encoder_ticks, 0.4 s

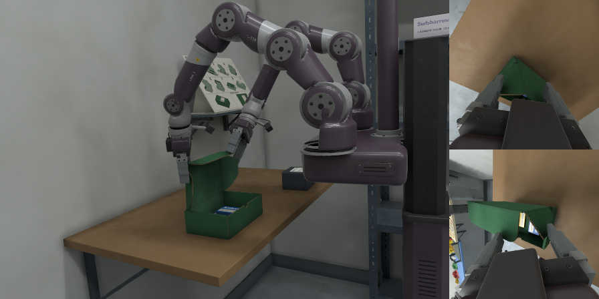R joints 1 6 50 92 66 39 -68, 446 -68 210, 20 57 -80, 24 -82 -52, 94. L joints 0 32 13 95 21 34 12, 506 146 195, 11 -20 -97, 47 -86 22, 85. Torso joints 761. Base. Camera -125 1056 433, 47 -87 -16, -88 -46 -8
2061,2115,2622,3097,2801,2490,1274,94,2050,2418,2201,3133,2282,2437,2181,85,761,0,0,2048

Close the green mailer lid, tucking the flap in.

1972,2116,2596,3132,2809,2418,1417,94,2007,2397,2220,3162,2323,2403,2163,85,761,0,0,2048
